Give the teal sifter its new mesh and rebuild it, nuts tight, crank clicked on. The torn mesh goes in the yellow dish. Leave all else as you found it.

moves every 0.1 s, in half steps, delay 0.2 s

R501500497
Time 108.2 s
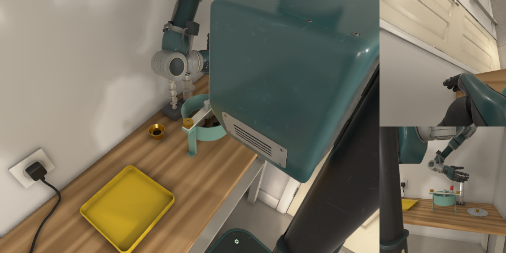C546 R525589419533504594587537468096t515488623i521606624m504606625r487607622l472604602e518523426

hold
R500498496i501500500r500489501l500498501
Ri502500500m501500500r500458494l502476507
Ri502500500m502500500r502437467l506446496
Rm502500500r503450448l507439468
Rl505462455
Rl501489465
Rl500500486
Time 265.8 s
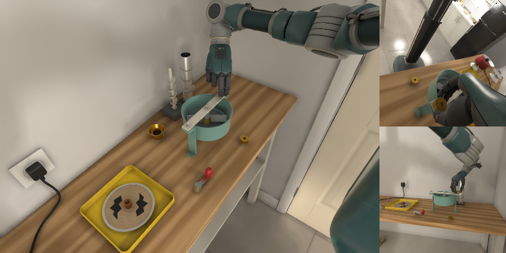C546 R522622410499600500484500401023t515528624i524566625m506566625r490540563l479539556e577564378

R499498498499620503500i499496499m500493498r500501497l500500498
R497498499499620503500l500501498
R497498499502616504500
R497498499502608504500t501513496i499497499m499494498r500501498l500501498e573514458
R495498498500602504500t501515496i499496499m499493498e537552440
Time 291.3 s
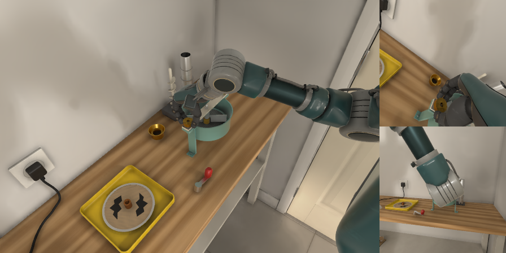C546 R495622374499600499432500573022t514528625i524564625m506565625r490542556l478542551e593596346

R502496499502612499500t500499500i500501500m500501500r500499500e390514445
R501496497501540497500i500501500r500499501
R501498497500444496500t500499500i500502500m500502500
R504502498500394496500t500499500i500503500m500502500
R503502496501382497500t500498500i500503500m500503500e603464577
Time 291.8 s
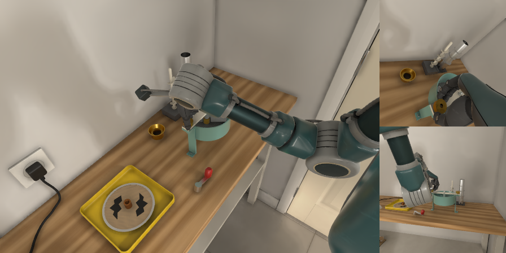C546 R495621375499600500494500600025t514525625i524565625m506566625r490541556l478542551e571604330

R498502496501380497500m500501500
R495502496499380498500m500501500r500499502l500500502
R495502496497384499500t500500499i500501500r500499506l501498505
R498500496497390499500l501497504
R501500497498392501500t501501500l501498505e497446563
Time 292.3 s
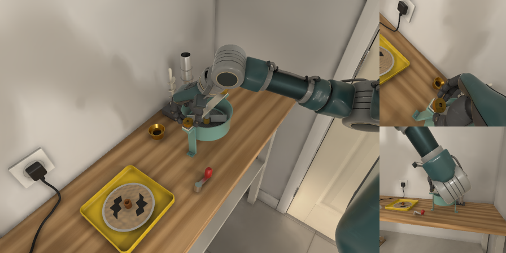C546 R495621375500600501408500540031t514523625i524568625m506569625r490541558l478542552e595593350

R499500498500392500500r500500502l500500503
R498500496499390498500r500500502l500500503
R497498495499384498500r500500502
R499498494497380499500t500506500i500496500m500495500r500500503l500499502
R501496493497380499500r500500502
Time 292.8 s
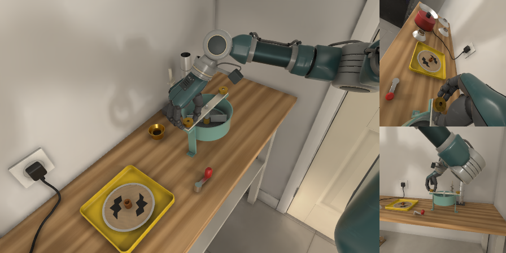C546 R494621375500600502418501442030t515524625i524569625m506569625r490540564l478540558e592580366

R501496493499402498500t500503500i500496500m500495500
R499496494499448498500t500504499i500499500m500500499
Rt500509497i499497499m500498499r500500498l501501498
Rt501516495i499494498m500496498r500500497
Rt501517495i499493498m500495498l501500497
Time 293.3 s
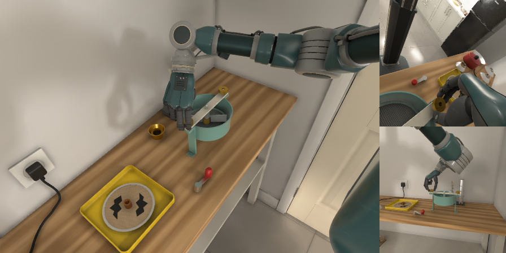C546 R494621374498600500483500401024t516527625i524566625m506564625r490540566l478539560e571573372

R500498496500522500500m500494498r500500497l501500497
R500498496500568500500i499492498r500500497
R500498496500604500500m500495499r500500497l500500498
R501498497499618503500t503516496m500496499r500500497l500500498
R501498497499618503500
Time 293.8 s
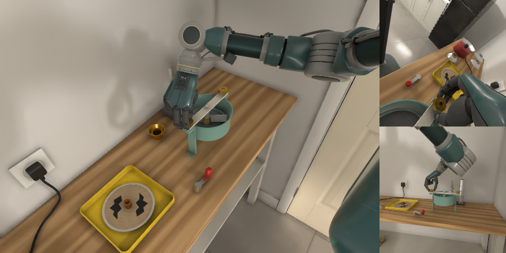C546 R494621374499600501452500413020t514529624i524565625m506563624r490540561l479540556e577575371

R498498496499614503500t505516496m500495498r500501497l500501498e566544450
R497498495499612503500e542558433
R499498494501614502500
R497498495501614502500i499493498r499501498l500501498e494560424
R497498495501616502500
